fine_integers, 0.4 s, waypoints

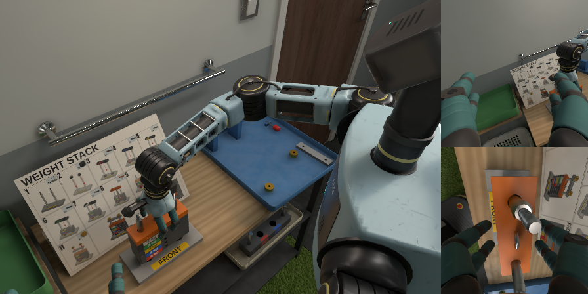R 506 1 142, 11 -6 -99, 87 -48 13, 66, tips 18 -41 131, 19 41 131, -19 41 131, -19 -40 131. L 443 322 416, 77 -63 -7, -62 -72 -32, 112, tips 19 66 131, 19 -66 131, -19 -66 131, -19 66 131. Base. Camera 190 451 871, 24 -71 -66, -94 -34 3
50572,54,14201,26073,15406,1025,6589,1796,-4141,13067,1857,4069,13097,-1857,4081,13109,-1857,-4041,13111,44343,32239,41602,18710,-10303,19547,11170,1855,6612,13103,1857,-6611,13102,-1857,-6611,13102,-1857,6616,13100,0,0,0

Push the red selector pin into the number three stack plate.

50608,39,15560,26070,15403,1019,4563,1896,-2938,13063,1857,3051,13094,-1857,3063,13106,-1857,-3021,13107,44360,32258,41610,18712,-10328,19554,11170,1855,6612,13103,1857,-6616,13100,-1857,-6616,13100,-1857,6616,13100,-1,17,3
